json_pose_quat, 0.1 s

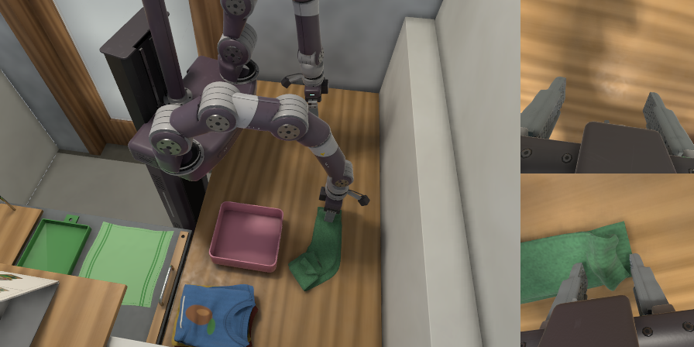R 487 -33 843, 1 0 -100, -16 99 0, 51. L 324 236 1004, 18 3 -98, 24 -97 1, 92. Base. Camera 525 -672 1957, -23 51 -83, 91 40 -1
{"right": {"position": [0.487, -0.033, 0.843], "rotation": [0.003, -0.082, 0.997, 0.000], "gripper": 0.051}, "left": {"position": [0.324, 0.236, 1.004], "rotation": [0.006, -0.989, -0.119, -0.091], "gripper": 0.092}, "base": [0.000, 0.000, 0.000]}

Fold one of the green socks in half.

{"right": {"position": [0.487, -0.035, 0.831], "rotation": [0.004, -0.082, 0.997, 0.000]}}
